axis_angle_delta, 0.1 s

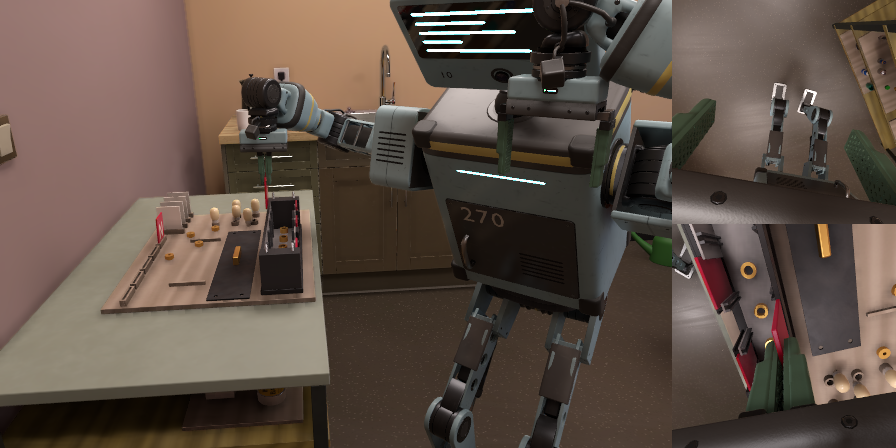R 225 -570 191, 2 -2 -100, 67 -74 2, 3. L 401 161 354, 0 0 -100, 0 -100 0, 110. Base. Camera 1127 391 546, -73 -60 -34, -63 78 -3

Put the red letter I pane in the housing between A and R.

right position: -3.4 3.3 -0.5; rotation: 0.69 0.67 0.28 1.6; gripper: 0.0
left position: 0.0 0.0 0.0
